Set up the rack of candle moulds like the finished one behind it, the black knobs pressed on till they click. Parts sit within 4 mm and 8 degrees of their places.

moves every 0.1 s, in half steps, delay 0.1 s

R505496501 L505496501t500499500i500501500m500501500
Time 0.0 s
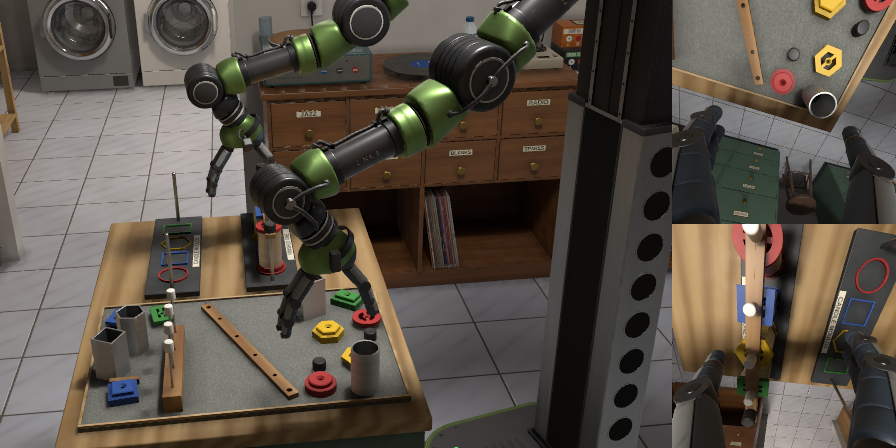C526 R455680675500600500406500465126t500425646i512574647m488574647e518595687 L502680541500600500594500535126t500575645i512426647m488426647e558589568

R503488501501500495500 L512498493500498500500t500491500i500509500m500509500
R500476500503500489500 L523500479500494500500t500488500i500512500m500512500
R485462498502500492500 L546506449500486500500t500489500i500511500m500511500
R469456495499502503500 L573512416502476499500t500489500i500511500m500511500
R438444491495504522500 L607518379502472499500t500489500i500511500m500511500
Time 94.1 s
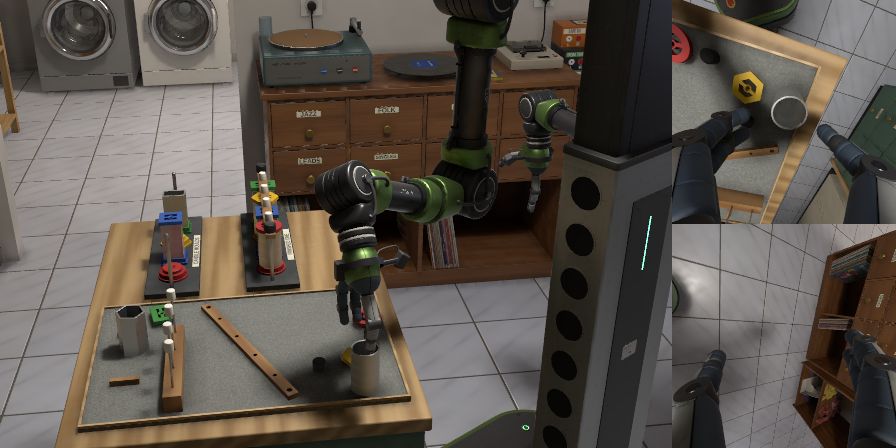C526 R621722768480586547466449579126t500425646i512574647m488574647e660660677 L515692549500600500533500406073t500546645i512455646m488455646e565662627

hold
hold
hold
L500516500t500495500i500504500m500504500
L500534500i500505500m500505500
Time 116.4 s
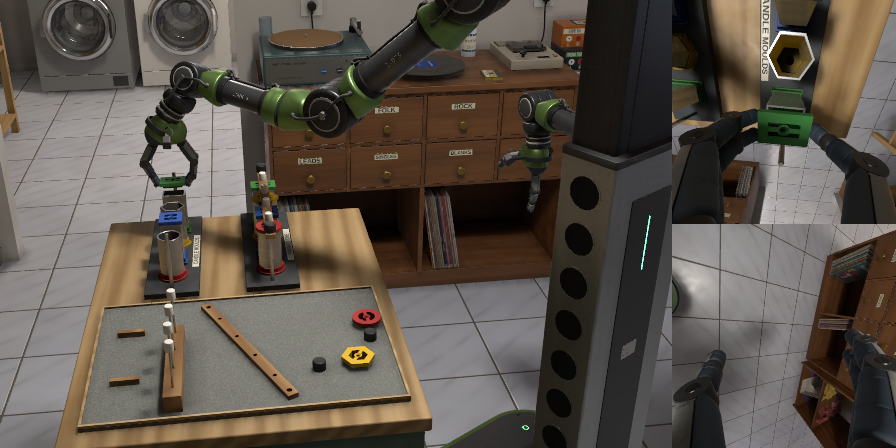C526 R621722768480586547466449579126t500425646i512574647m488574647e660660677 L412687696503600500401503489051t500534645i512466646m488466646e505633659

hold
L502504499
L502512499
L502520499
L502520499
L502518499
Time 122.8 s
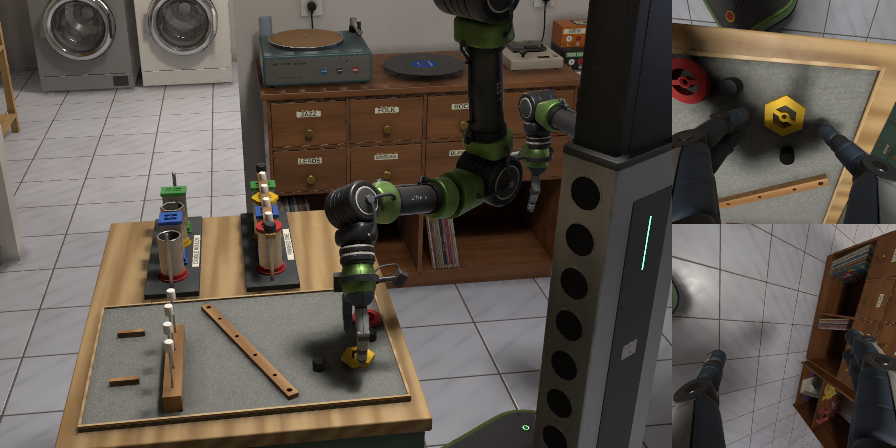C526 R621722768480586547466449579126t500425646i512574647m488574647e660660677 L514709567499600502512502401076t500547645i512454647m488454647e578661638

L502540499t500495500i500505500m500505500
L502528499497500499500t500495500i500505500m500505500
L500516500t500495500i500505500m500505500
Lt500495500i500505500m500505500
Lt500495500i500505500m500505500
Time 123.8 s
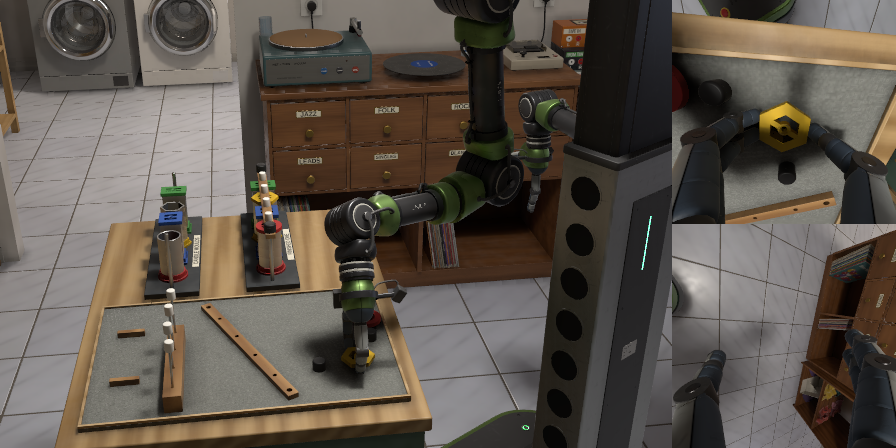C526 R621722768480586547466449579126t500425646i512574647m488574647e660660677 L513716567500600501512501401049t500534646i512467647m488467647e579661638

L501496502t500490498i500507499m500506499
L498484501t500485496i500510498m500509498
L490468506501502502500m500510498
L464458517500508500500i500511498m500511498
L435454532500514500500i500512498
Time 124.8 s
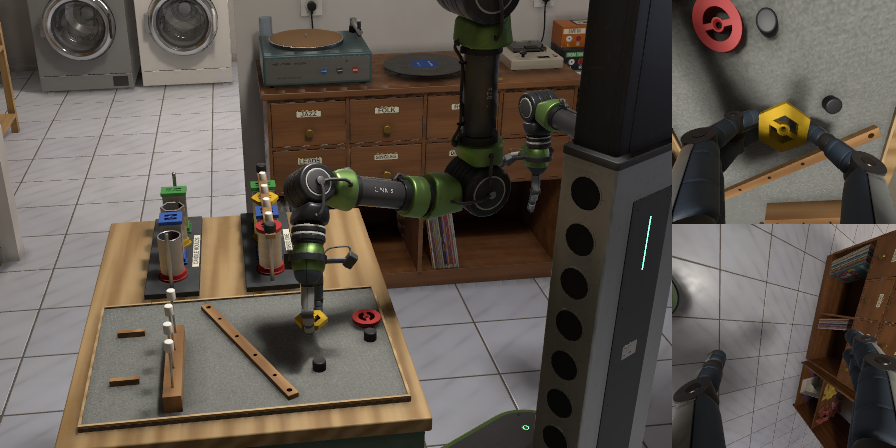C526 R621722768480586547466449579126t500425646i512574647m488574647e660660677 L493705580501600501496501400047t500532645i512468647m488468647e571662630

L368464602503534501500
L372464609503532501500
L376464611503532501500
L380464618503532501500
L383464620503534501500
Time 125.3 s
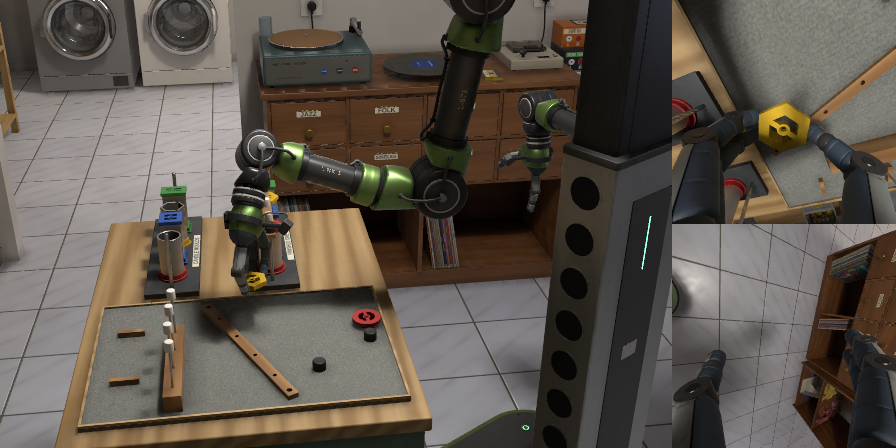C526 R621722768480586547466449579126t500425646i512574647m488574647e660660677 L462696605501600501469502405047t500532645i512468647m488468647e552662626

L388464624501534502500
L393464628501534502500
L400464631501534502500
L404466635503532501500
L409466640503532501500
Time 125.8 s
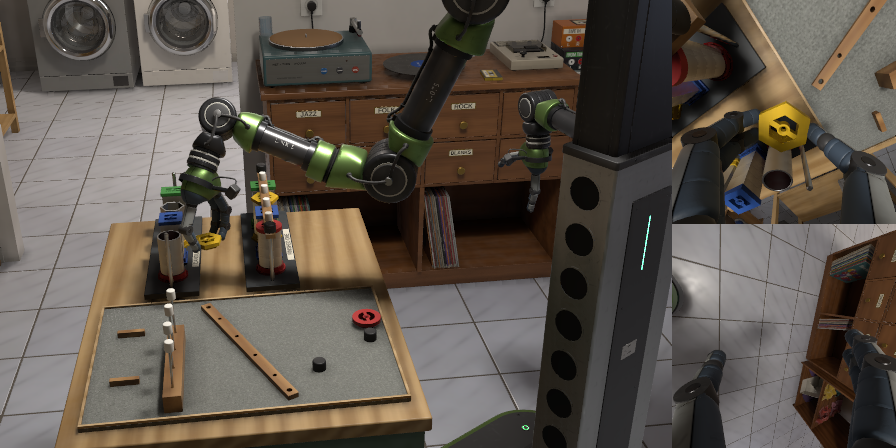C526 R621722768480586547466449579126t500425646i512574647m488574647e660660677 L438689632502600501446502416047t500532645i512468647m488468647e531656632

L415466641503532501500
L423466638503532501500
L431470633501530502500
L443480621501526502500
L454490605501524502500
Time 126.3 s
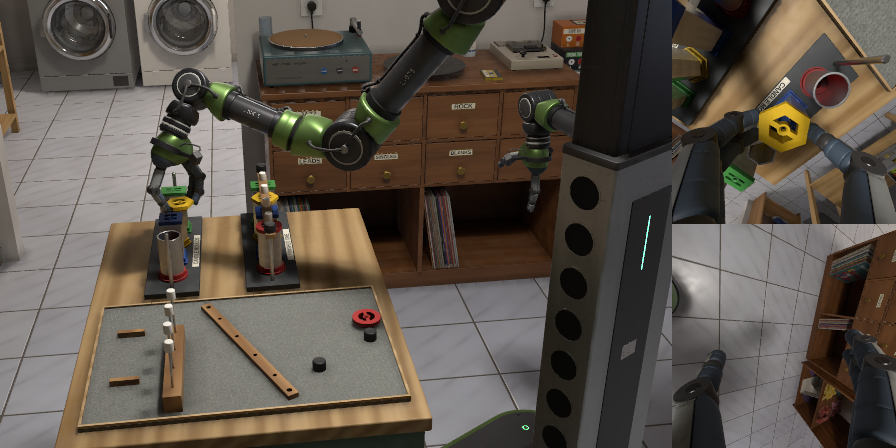C526 R621722768480586547466449579126t500425646i512574647m488574647e660660677 L420683662503600501428503430047t500532645i512468647m488468647e513645645

L466506582503518501500
L478518560503514501500
L487524536
L495520519501504502500
L500512507501502502500
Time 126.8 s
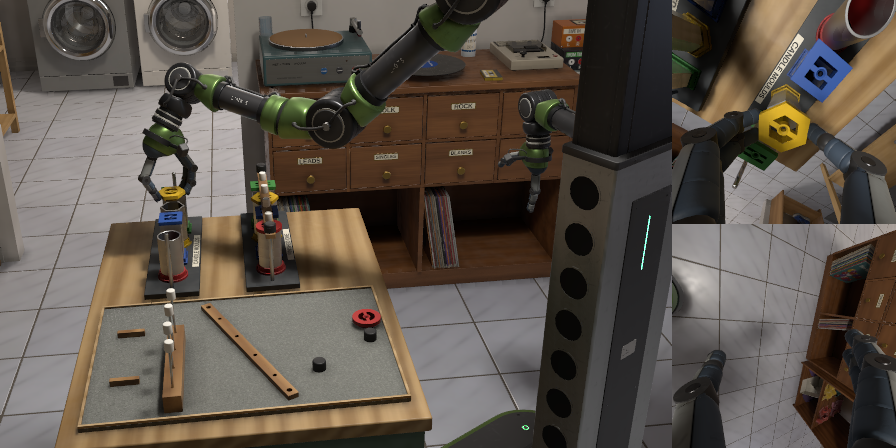C526 R621722768480586547466449579126t500425646i512574647m488574647e660660677 L414685677503600502421504439047t500532645i512468647m488468647e506636653

hold
L502500499
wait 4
L504496500
hold
L504496500
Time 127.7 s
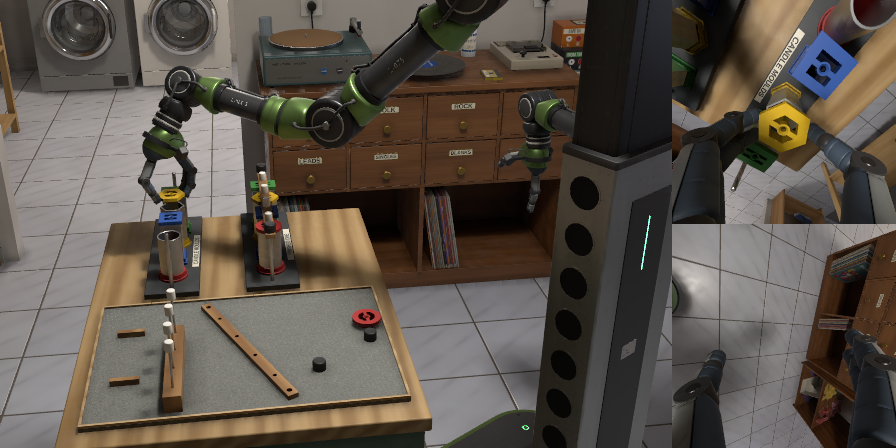C526 R621722768480586547466449579126t500425646i512574647m488574647e660660677 L414687678503600502421503439047t500532645i512468647m488468647e506636653

hold
hold
L502504499
L502512499498502501500
L502518499
L503520501
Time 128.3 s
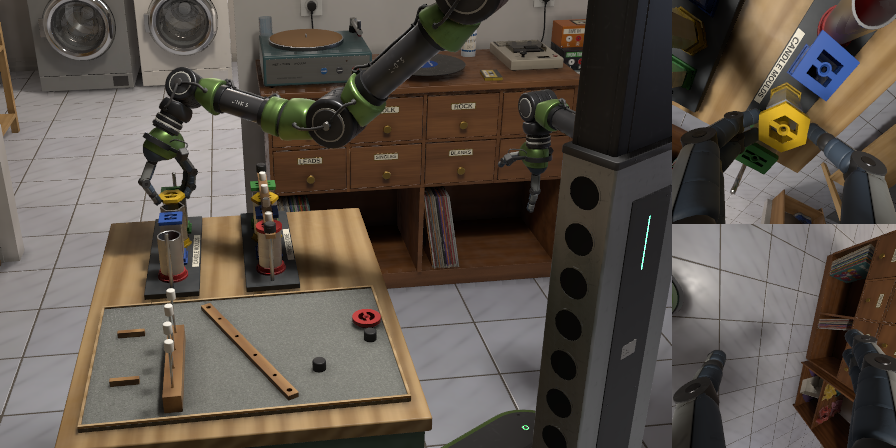C526 R621722768480586547466449579126t500425646i512574647m488574647e660660677 L414688678502600502420503440047t500532645i512468647m488468647e506636653

L503518501
L504514500
L503510498
L503506498
hold
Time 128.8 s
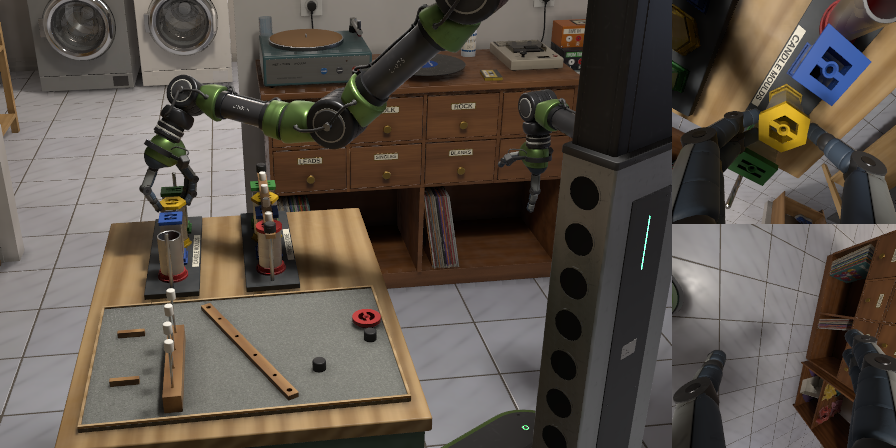C526 R621722768480586547466449579126t500425646i512574647m488574647e660660677 L414692678502600501420503440047t500532645i512468647m488468647e506637654

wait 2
L503500501t500491498i500509498m500509498
Lt500497500i500503500m500503500
Lt500501500i500499500m500499500
L502496499t500502500i500498500m500498500
L502482499t500503500i500496500m500496500
L502464496t500504500i500496500m500496500
L506444487500496500500t500512500i500489500m500489500
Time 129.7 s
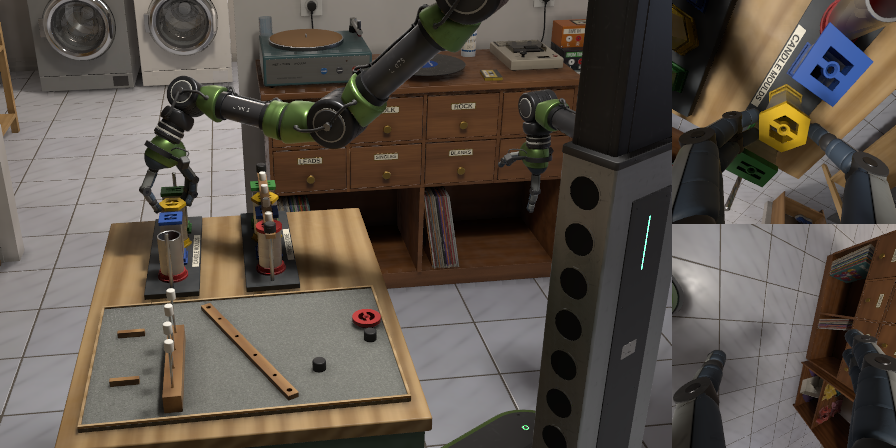C526 R621722768480586547466449579126t500425646i512574647m488574647e660660677 L414692678502600501420503440052t500534645i512466647m488466647e506637654

L515434470500490500500t500513500i500488500m500488500
L529440436500480500500t500511500
L544456403500470500500
L561480374500460500500
L574498359500454500500
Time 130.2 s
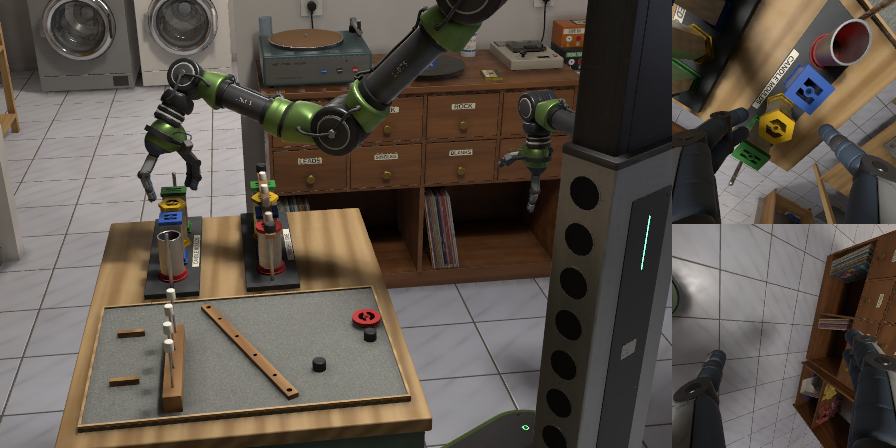C526 R621722768480586547466449579126t500425646i512574647m488574647e660660677 L417681669502600502426502433078t500548645i512453647m488453647e509640649

L585512355497452499500
L594520358497452499500m500499500
L604524364497452499500
L612526369499452498500
L619526376499452498500
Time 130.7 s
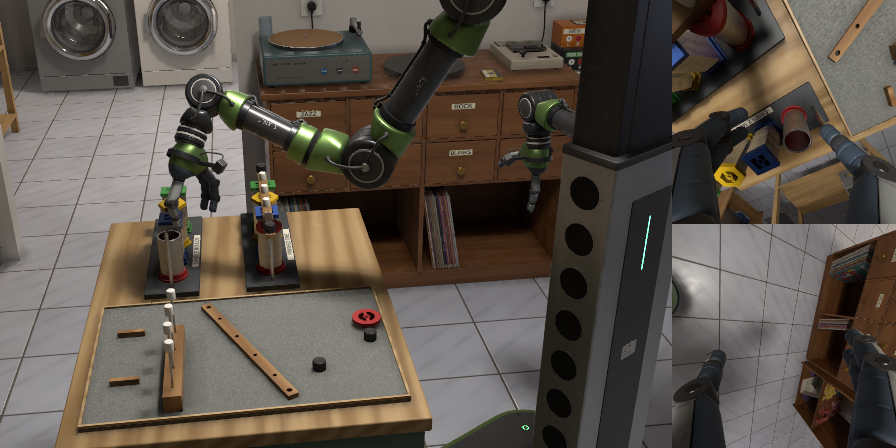C526 R621722768480586547466449579126t500425646i512574647m488574647e660660677 L435683639500600502454502411079t500549645i512453647m488452647e523652637

L626526384499450498500
L634528393497450499500
L639528401497452499500
L646530413499452498500
L652530424499452498500
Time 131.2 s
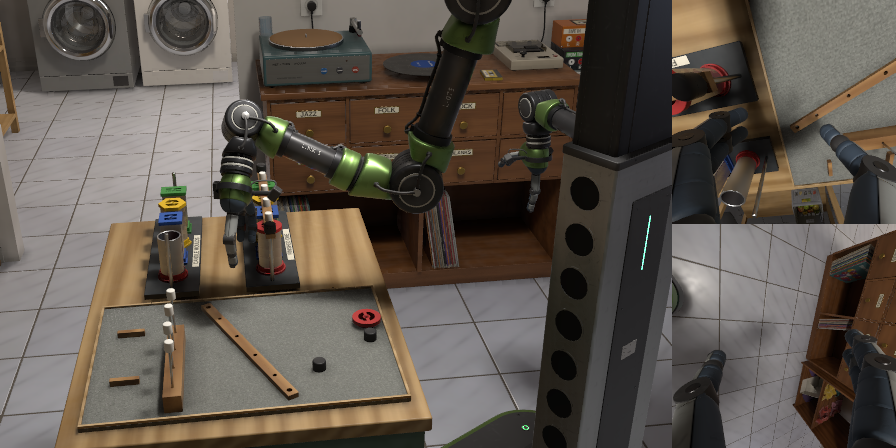C526 R621722768480586547466449579126t500425646i512574647m488574647e660660677 L461689614500600502488502401080t500549645i512453647m488452647e545660628

L658532437499452498500
L660532447499452498500
L657532461499454498500
L650530474500456500500
L633534487500462500500
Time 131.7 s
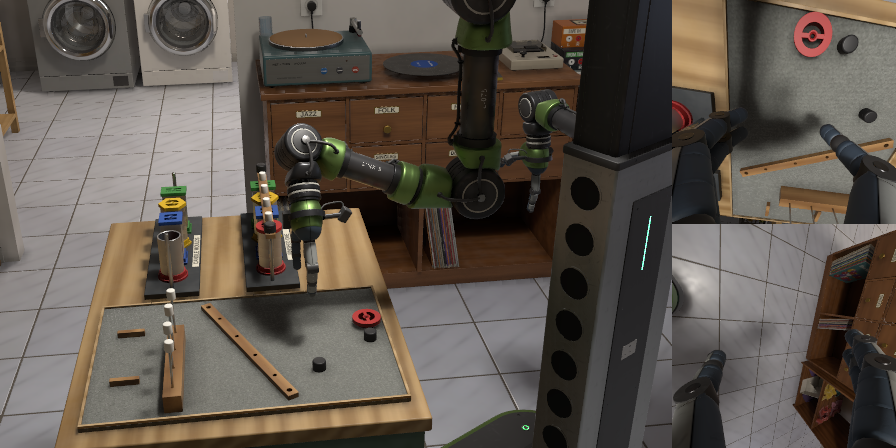C526 R621722768480586547466449579126t500425646i512574647m488574647e660660677 L494695600499600502524502403080t500549645i512453647m488452647e572662629

L612538495499468498500
L581544502499476498500
L556546503499484498500
L532540502500490500500
L516530500
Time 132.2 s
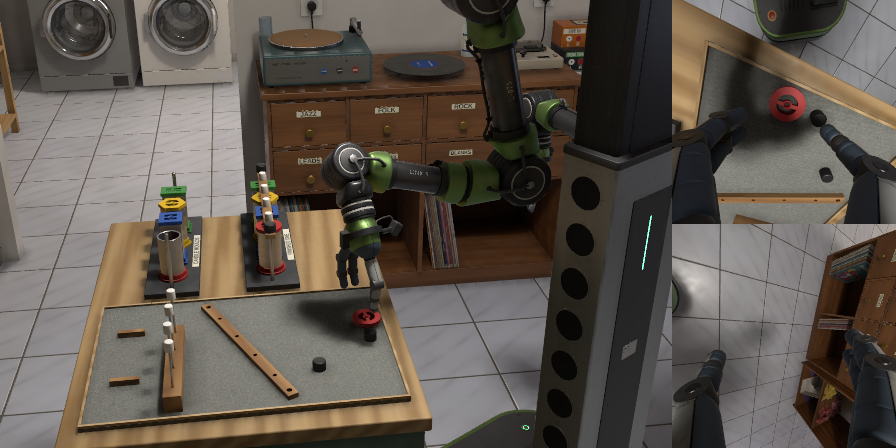C526 R621722768480586547466449579126t500425646i512574647m488574647e660660677 L517704599499600501545502411080t500549645i512453647m488452647e592658634

hold
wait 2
L500500500
hold
L500504500t500495500i500504500m500504500
L500518500i500505500
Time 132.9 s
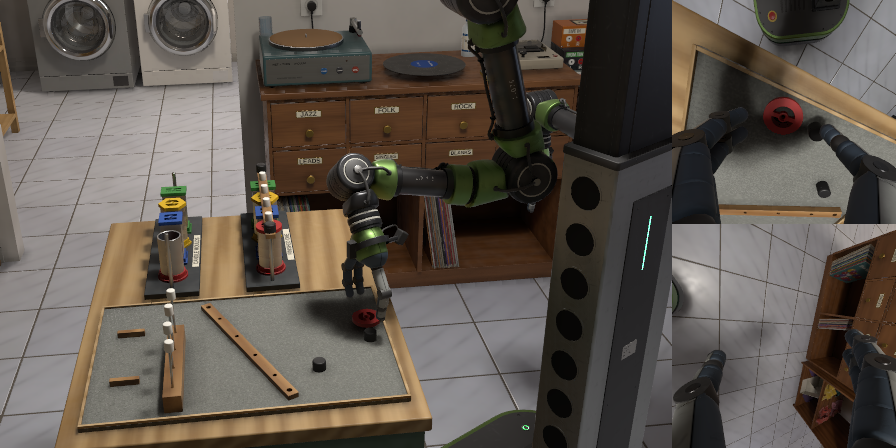C526 R621722768480586547466449579126t500425646i512574647m488574647e660660677 L519708599499600501547502412079t500549645i512453647m488452647e594658635

L499532498t500494500m500505500
L499542498t500495500i500505500m500505500
L502540499t500495500i500505500m500505500
L502530499t500495500i500505500m500505500
L502516499t500495500i500505500m500505500
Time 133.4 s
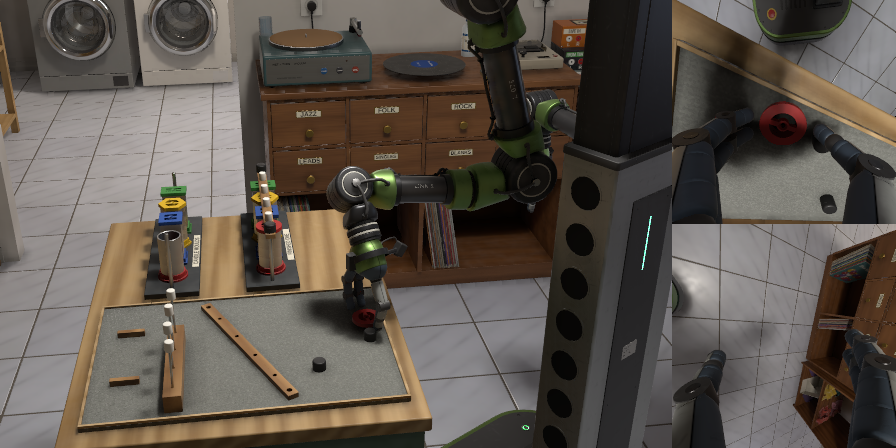C526 R621722768480586547466449579126t500425646i512574647m488574647e660660677 L518715599499600501547502412064t500541645i512460647m488459647e594658635

Lt500495500i500505500m500505500
Lt500495500i500505500m500505500
Lt500495500i500505500m500505500
Lt500495500i500505500m500505500
Lt500495500i500505500m500505500
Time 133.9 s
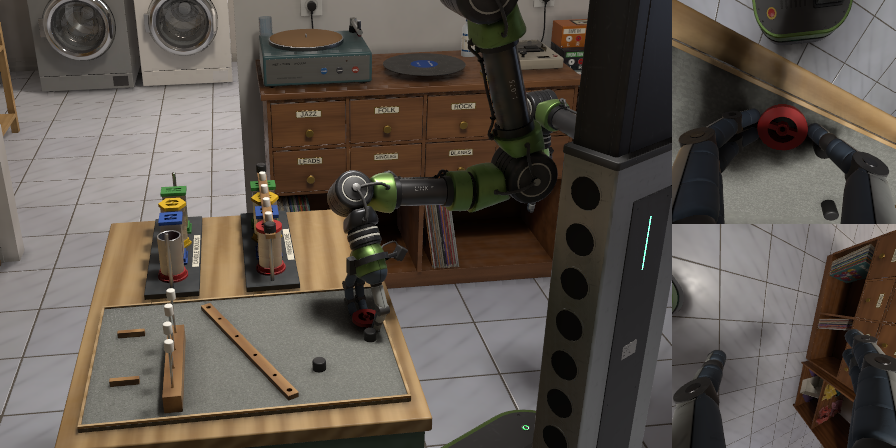C526 R621722768480586547466449579126t500425646i512574647m488574647e660660677 L518716599499600501547502412052t500534645i512466647m488465647e594658635

Lt500501500i500500499m500501500
Lt500495499i500504499m500504499
L500496500t500490497i500508498m500507498
L500484500t500485497i500511498m500510498
L496464500500502500500
L479436501500512500500i500511498m500511498
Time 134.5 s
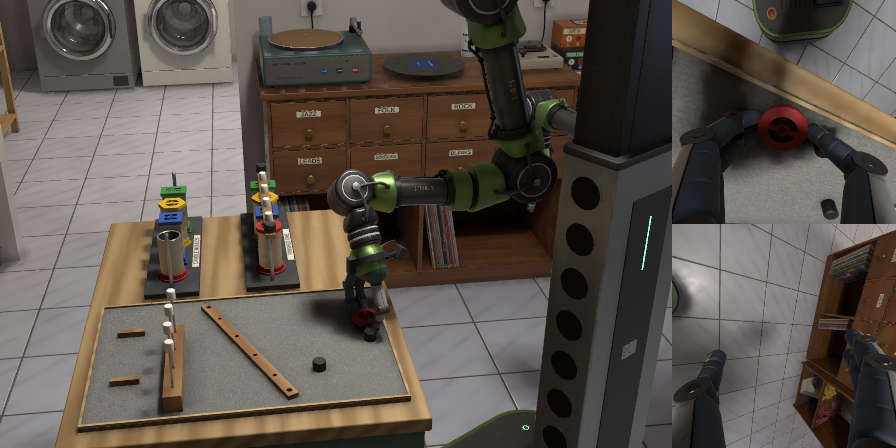C526 R621722768480586547466449579126t500425646i512574647m488574647e660660677 L518716599499600501547502412048t500532645i512468646m488468646e594658635

L456414505499522498500
L418408512499538498500
L388414519499550498500
L362430528502560499500
L352444534502566499500
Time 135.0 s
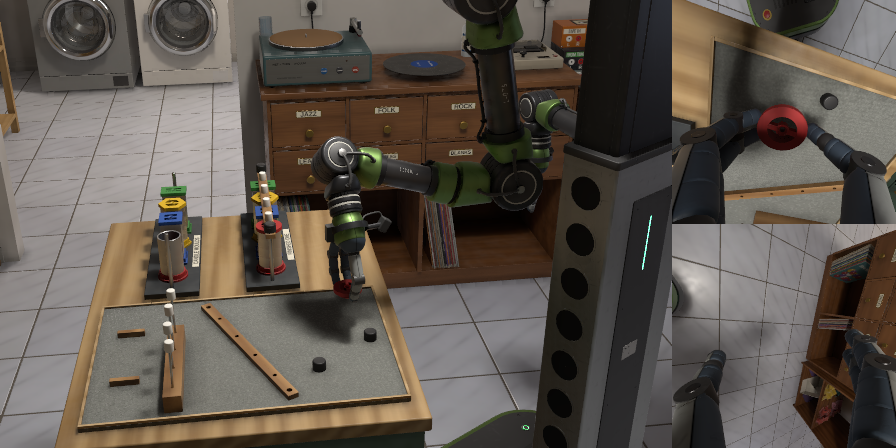C526 R621722768480586547466449579126t500425646i512574647m488574647e660660677 L507699601500600501529501404047t500531645i512468646m488468646e585660631

L347454541502568499500
L349460548500570500500
L350462554501568502500
L352464557501568502500
L355464562501568502500
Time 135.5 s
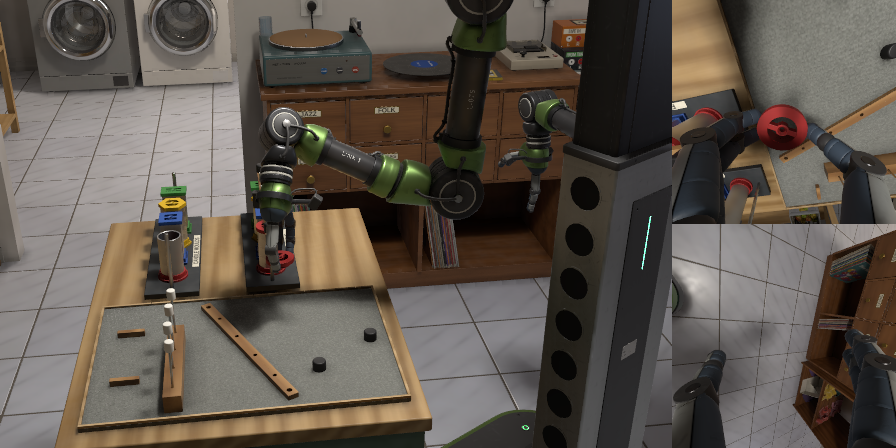C526 R621722768480586547466449579126t500425646i512574647m488574647e660660677 L474689610502600501479501402047t500531645i512468646m488468646e558662628

L356466567503570501500
L359466572503570501500
L361468575504570502500
L371472576504566502500
L381482575504560502500
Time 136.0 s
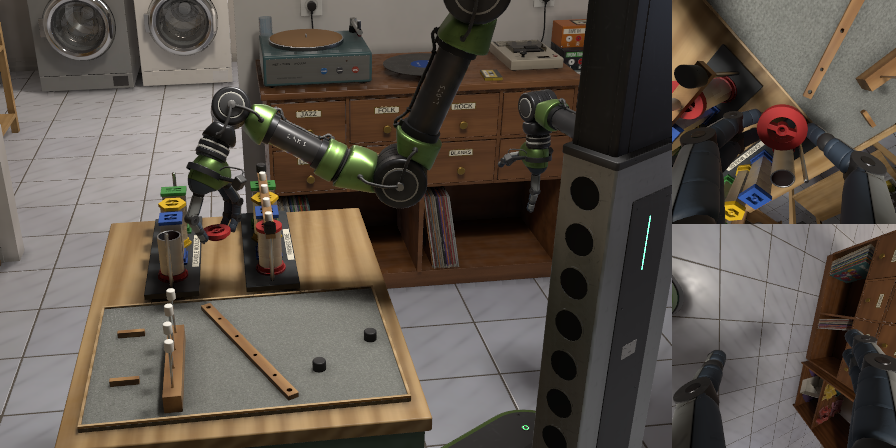C526 R621722768480586547466449579126t500425646i512574647m488574647e660660677 L443682625503600501434503425047t500531645i512468646m488468646e533657631

L400496570504554502500
L415510561502546503500
L439526546501534502500
L460536531501524502500
L482536516
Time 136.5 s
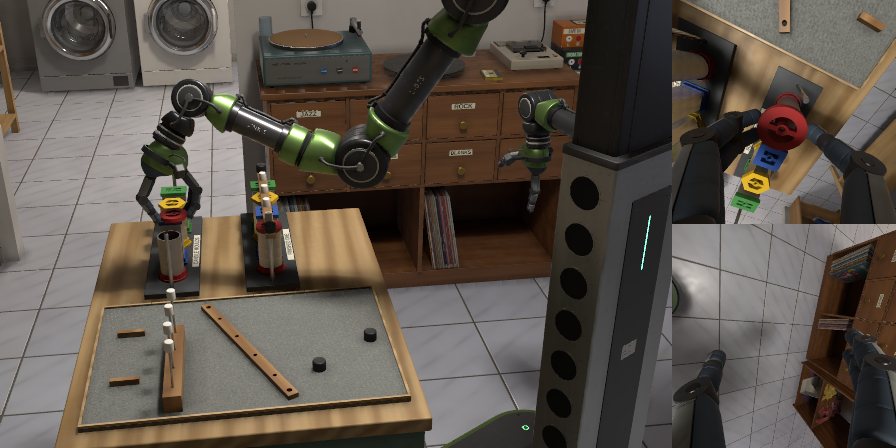C526 R621722768480586547466449579126t500425646i512574647m488574647e660660677 L421681640503600500410503456047t500531645i512468646m488468646e517649635

L494528506503506501500
hold
L503506501501500502500
hold
hold
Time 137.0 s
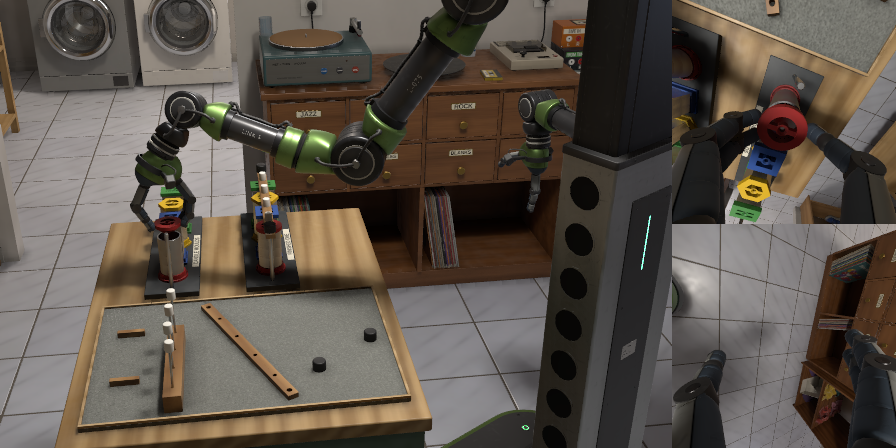C526 R621722768480586547466449579126t500425646i512574647m488574647e660660677 L418687642504600501408504462047t500531645i512468646m488468646e516648635

hold
L502504499501502502500
L503512498
L503518498501502502500
L503520498
